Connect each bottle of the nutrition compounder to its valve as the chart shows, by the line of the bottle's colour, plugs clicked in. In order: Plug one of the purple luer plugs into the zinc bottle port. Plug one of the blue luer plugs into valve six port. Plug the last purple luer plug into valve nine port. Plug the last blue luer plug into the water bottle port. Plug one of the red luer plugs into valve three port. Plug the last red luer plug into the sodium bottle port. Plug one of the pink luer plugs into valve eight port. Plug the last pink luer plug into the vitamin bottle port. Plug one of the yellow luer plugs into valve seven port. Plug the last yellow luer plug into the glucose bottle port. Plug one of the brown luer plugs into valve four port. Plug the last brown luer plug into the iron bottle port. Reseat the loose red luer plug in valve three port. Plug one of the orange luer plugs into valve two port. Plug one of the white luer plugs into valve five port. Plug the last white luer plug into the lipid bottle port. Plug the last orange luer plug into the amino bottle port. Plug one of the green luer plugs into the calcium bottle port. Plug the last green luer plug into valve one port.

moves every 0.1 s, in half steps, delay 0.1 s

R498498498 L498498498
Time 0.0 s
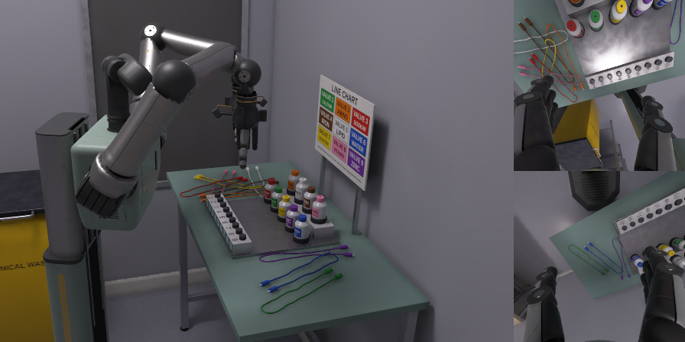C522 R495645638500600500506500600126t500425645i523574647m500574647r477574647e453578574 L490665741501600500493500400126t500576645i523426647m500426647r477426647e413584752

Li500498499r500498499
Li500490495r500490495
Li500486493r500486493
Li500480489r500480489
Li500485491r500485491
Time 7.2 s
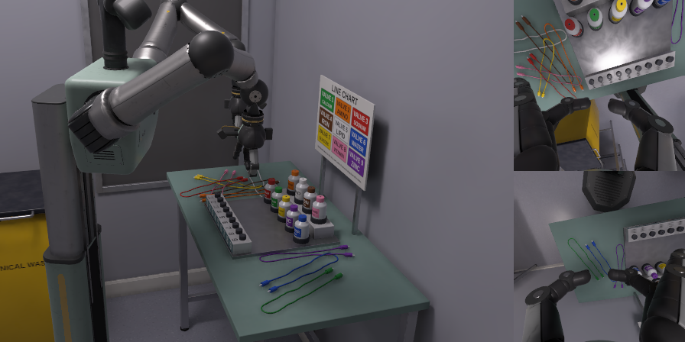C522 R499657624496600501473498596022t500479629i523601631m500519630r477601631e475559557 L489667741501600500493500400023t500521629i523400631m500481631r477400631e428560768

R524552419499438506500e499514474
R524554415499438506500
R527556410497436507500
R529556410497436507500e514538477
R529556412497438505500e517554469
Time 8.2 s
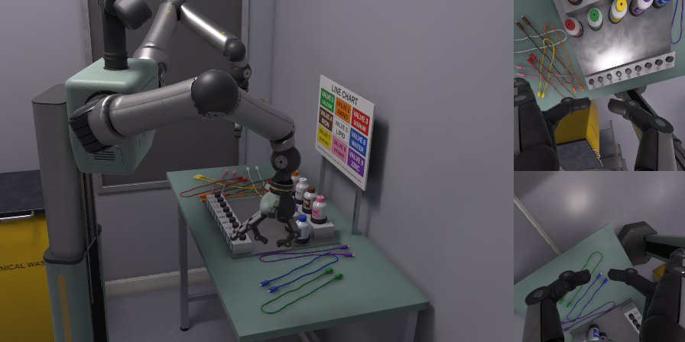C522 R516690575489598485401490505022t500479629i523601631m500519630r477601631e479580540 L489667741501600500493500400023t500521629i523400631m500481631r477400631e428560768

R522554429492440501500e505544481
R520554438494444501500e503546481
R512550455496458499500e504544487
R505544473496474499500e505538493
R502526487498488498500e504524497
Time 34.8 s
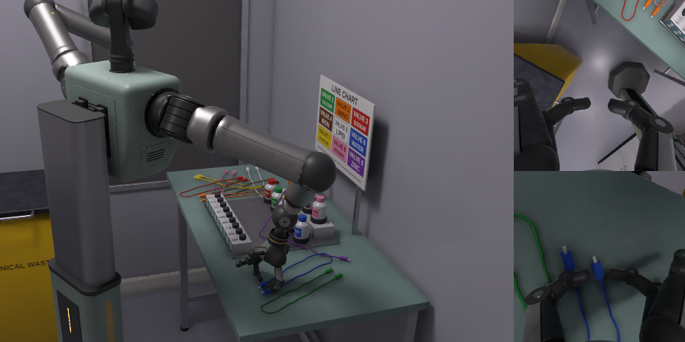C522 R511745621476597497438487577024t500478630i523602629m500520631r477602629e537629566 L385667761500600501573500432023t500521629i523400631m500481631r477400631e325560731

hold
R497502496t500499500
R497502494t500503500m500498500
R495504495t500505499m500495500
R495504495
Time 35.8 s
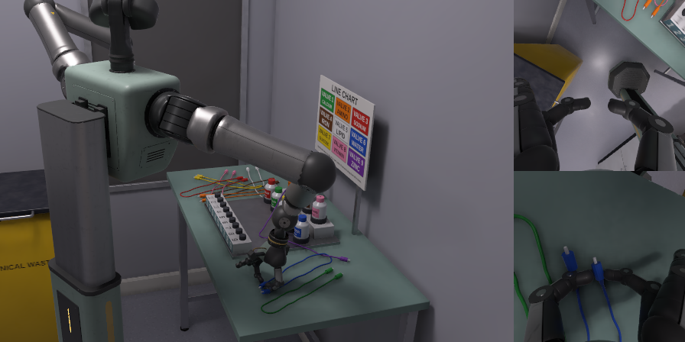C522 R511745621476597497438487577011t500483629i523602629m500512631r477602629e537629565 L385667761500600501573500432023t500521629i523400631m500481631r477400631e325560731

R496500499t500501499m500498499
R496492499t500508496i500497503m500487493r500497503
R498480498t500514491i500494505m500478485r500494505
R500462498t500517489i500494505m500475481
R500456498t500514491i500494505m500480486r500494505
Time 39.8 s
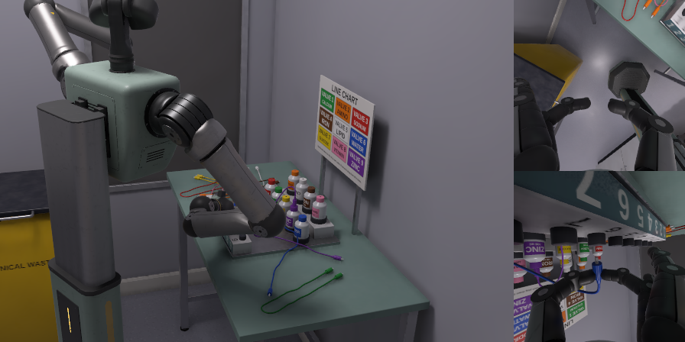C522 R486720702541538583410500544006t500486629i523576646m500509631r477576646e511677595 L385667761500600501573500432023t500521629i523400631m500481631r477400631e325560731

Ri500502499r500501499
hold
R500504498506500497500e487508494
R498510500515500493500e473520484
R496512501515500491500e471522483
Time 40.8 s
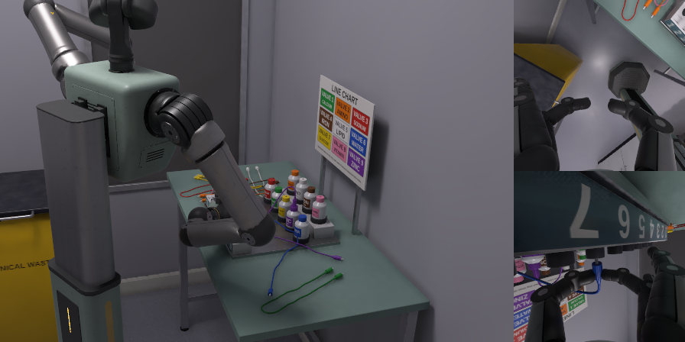C522 R486723703543528586410500545006t500486629i523577645m500509631r477577645e504681591 L385667761500600501573500432023t500521629i523400631m500481631r477400631e325560731

R496506489t500510494i500501500m500483488
R496506489t500512493m500481486r500501500
R496506489496500501500t500513492m500478484
R496506487492500503500t500515490m500476481
R496506487490500504500t500516489m500474479
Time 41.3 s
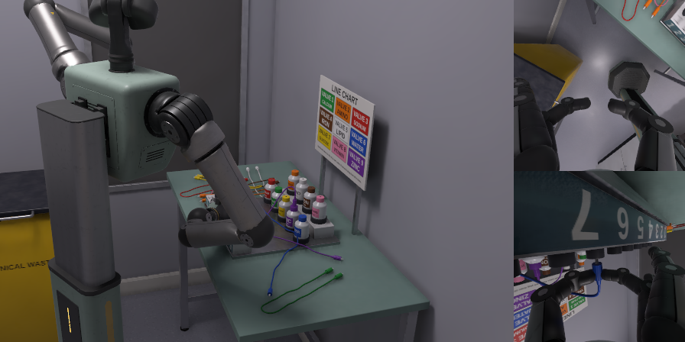C522 R485723702543529586411500545006t500486629i523578645m500509631r477578645e504681590 L385667761500600501573500432023t500521629i523400631m500481631r477400631e325560731

R496506489490498504500t500517489r500499500
R496504489491500506500
R494504487491500506500t500517488
R494504487
hold
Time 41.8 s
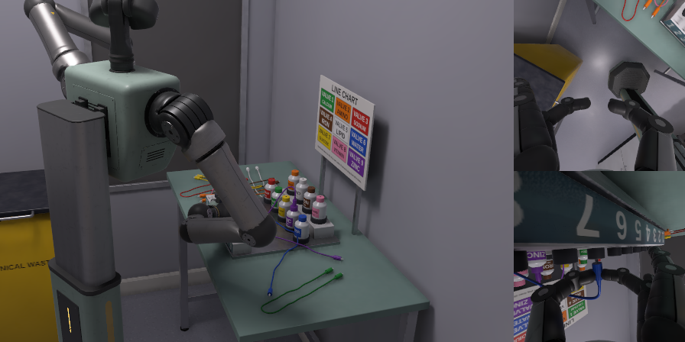C522 R485724701541536584410500544006t500486630i523578645m500510631r477577645e505681589 L385667761500600501573500432023t500521629i523400631m500481631r477400631e325560731

hold
hold
hold
hold
hold
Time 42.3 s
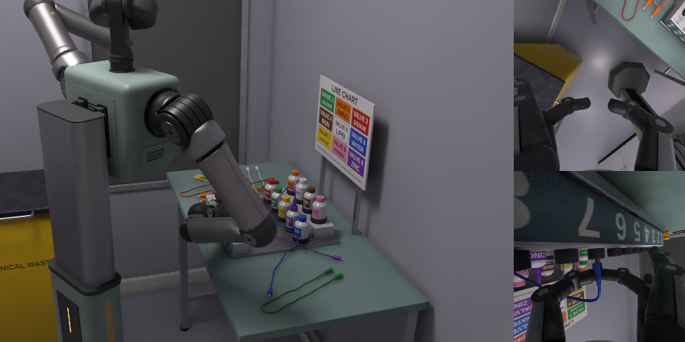C522 R485724701541537584410500544006t500486630i523578645m500510631r477577645e505681589 L385667761500600501573500432023t500521629i523400631m500481631r477400631e325560731

R496504489
R494504489
R494506489
R496508490
R496510490
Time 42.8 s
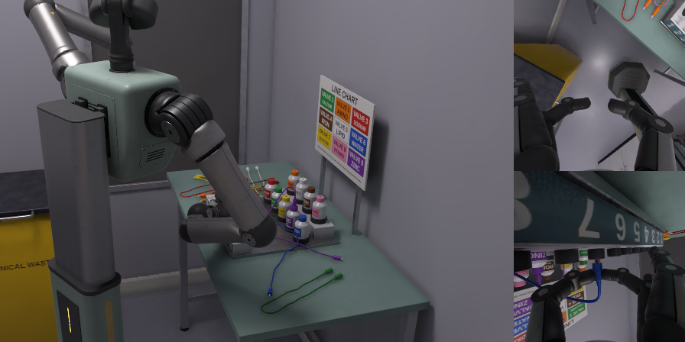C522 R485724700541536584410500544006t500486630i523578645m500509631r477577645e505681589 L385667761500600501573500432023t500521629i523400631m500481631r477400631e325560731

R496512490
R496514489
R496516489496500501500
R496516489
R494514491
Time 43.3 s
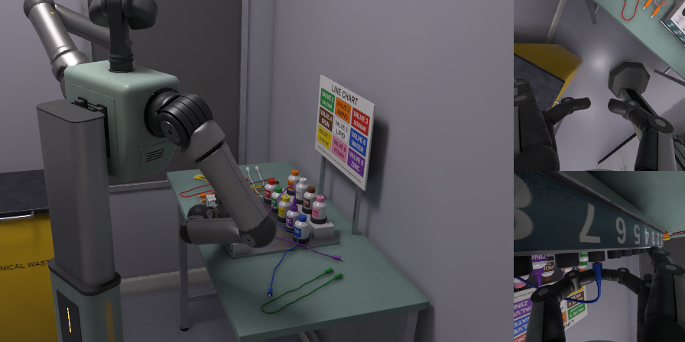C522 R485725700541536584410500544006t500486630i523578645m500510632r477577645e505681589 L385667761500600501573500432023t500521629i523400631m500481631r477400631e325560731

R494514489m500473477
R494514489
R496510490
R497502492
hold
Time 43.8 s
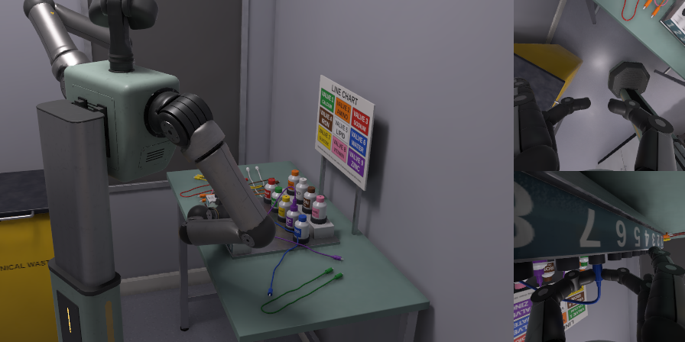C522 R485726700541536583410500544006t500485630i523578645m500510632r477577645e505681589 L385667761500600501573500432023t500521629i523400631m500481631r477400631e325560731

hold
hold
hold
R499498496500500500500
hold
hold
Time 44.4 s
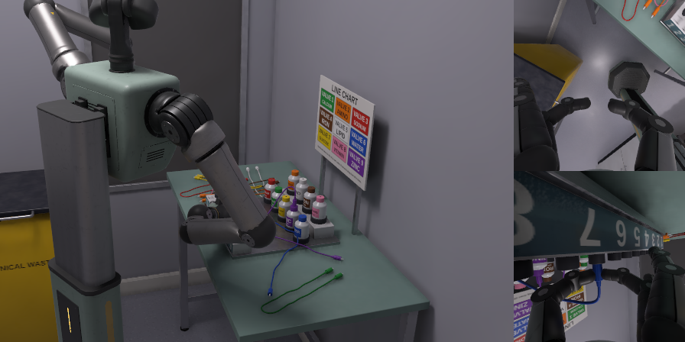C522 R485726700541537583410500544007t500485630i523578645m500510632r477577645e505681589 L385667761500600501573500432023t500521629i523400631m500481631r477400631e325560731

hold
hold
R500498498
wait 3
Rt500511493m500482487
Rt500502499m500496498
Rt500499500m500500501
Rm500501500
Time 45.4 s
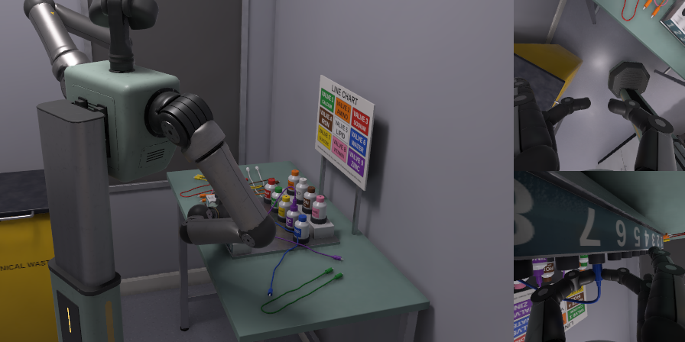C522 R485726700541537583410500544007t500485630i523578645m500510632r477577645e505681589 L385667761500600501573500432023t500521629i523400631m500481631r477400631e325560731

Rt500499500
Rt500499500m500502500
Rt500496500i500502499m500505500r500502499
Rt500492500i500512494m500510499r500512494
Rt500490500i500514492r500517491
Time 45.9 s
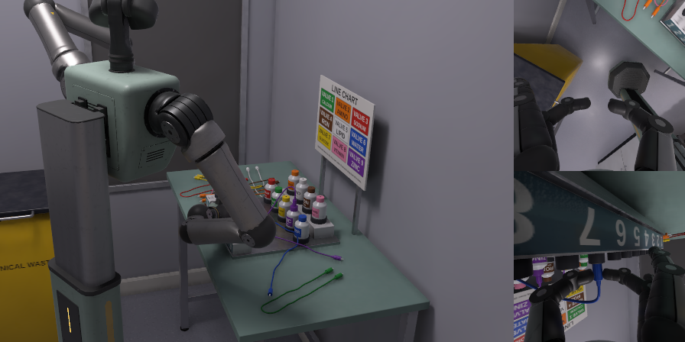C522 R485726700541537583410500544011t500483630i523578645m500512632r477577645e505681589 L385667761500600501573500432023t500521629i523400631m500481631r477400631e325560731

Rt500496499i500514492m500505499
Rt500500499i500511492r500513491
Rt500503499i500510492r500510492
Ri500505496
Ri500508493r500505496
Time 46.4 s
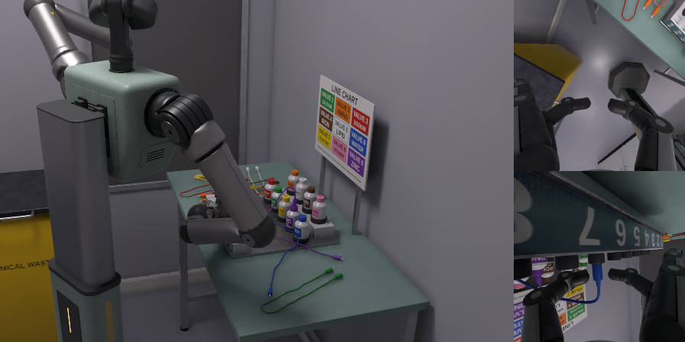C522 R485726700541537583410500544025t500477629i523596635m500520631r477598633e505681589 L385667761500600501573500432023t500521629i523400631m500481631r477400631e325560731

hold
Ri500504496
Ri500503497
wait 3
Ri500504496
R501498496
hold
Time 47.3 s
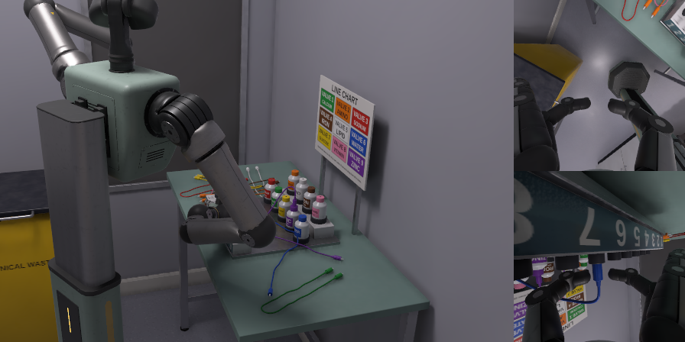C522 R485726700541537583410500544023t500479629i523600631m500520631r477603629e505681589 L385667761500600501573500432023t500521629i523400631m500481631r477400631e325560731

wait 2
R501500496
R503500493 B500502500
R507498491 B500504500
R508498490 B500506500
R510498490 B499508500
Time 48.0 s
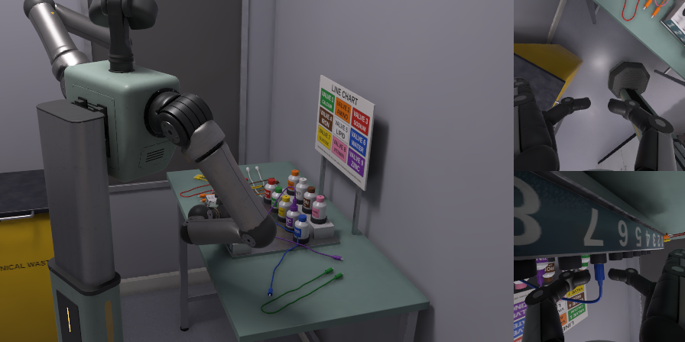C522 R485726700541537583410500544023t500479629i523600631m500520631r477603629e505680588 L385667762500600501573500432023t500521629i523400631m500481631r477400631e325560732

R514498487 B499510501
R515498483498500500500 B499511501
R517498483 B499511500
R521500480 B499513500
R523500478 B500514501
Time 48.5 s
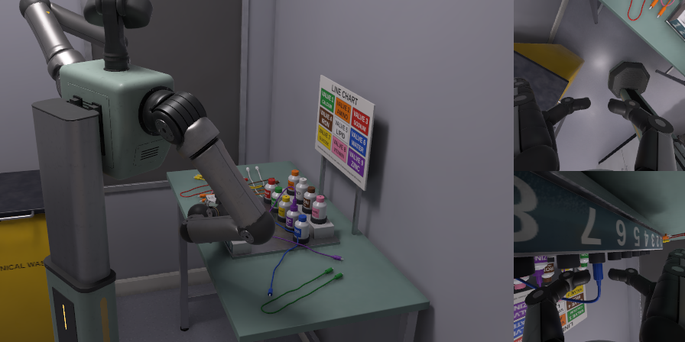C522 R485726700541538583410500544023t500479629i523600631m500520631r477603629e504677588 L380667765500600501573500432023t500521629i523400631m500481631r477400631e319560736

R523498478 B500515501
R525498479 B499515501
R524498477 B499516501
R524498475 B499516500
R524498477e518480487 B499516500
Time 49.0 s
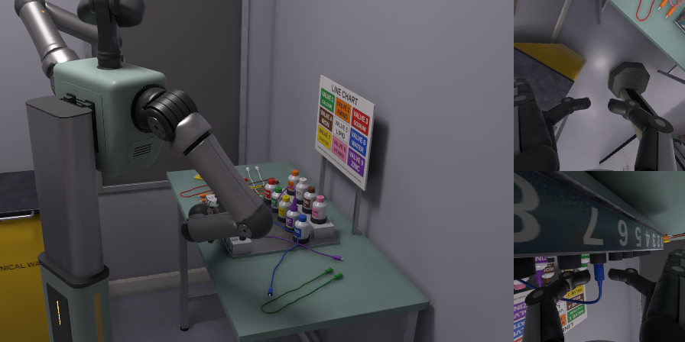C522 R485726700541538583410500544023t500479629i523600631m500520631r477603629e502673588 L374667770500600501573500432023t500521629i523400631m500481631r477400631e314560740

R528498477e518480487 B499516501
R526498477502502500500e516482485 B499516501
R523500478 B499515501
R521500480 B499514500
R521498480 B499513500
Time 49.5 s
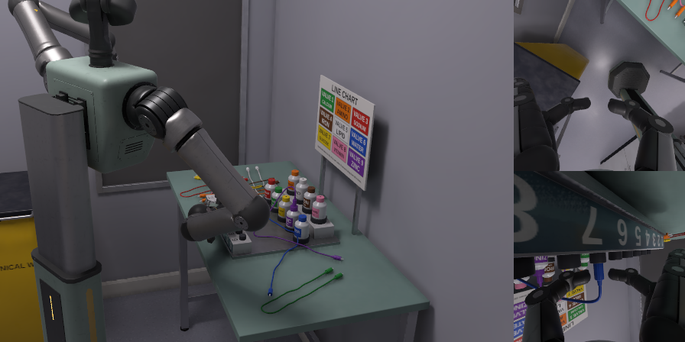C522 R485726700541537583410500544023t500479629i523600631m500520631r477603629e500668589 L367667776500600501574500432023t500521629i523400631m500481631r477400631e307560745

R519498480 B499512501
R517500483 B499511501
R514500485 B499509500
R514498487 B500508500
R510498490 B500506500
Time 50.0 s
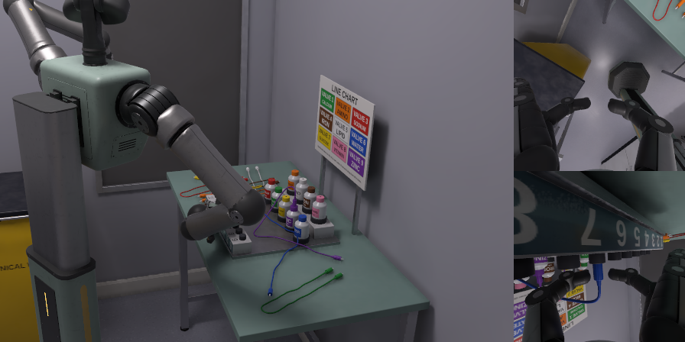C522 R485726700541537583410500544023t500479629i523600631m500520631r477603629e497664589 L361667780500600501574500432023t500521629i523400631m500481631r477400631e302560749

R507498493 B500505500
R505498493
hold
hold
R499492494498500500500
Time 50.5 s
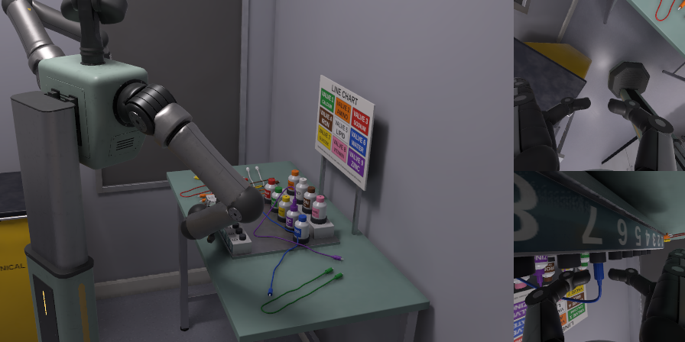C522 R485725700541537583410500544023t500479629i523600631m500520631r477603629e496663589 L360667781500600501574500432023t500521629i523400631m500481631r477400631e300560751

R490460479487500506500
R484428464476498512500
R482412456468492516500
R482414456468486516500
R496438464474482513500e537376455
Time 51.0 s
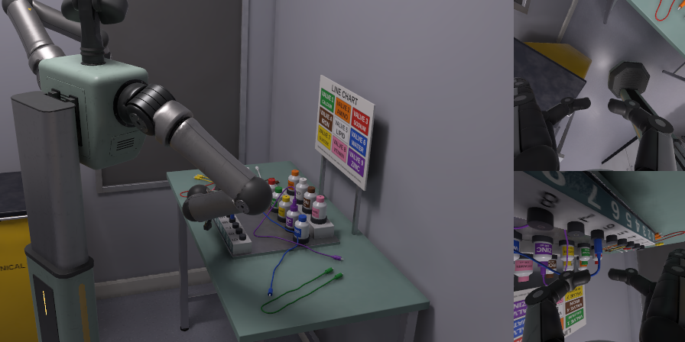C522 R481711693534556576409500540023t500479629i523600631m500520631r477603629e504644579 L360667781500600501574500432023t500521629i523400631m500481631r477400631e300560750

R514470475479478510500e529382467
R523492482481476507500e516408475
R527498481481476507500e509428480
R535500482479472508500e504446489
R557508478473464507500e505458495
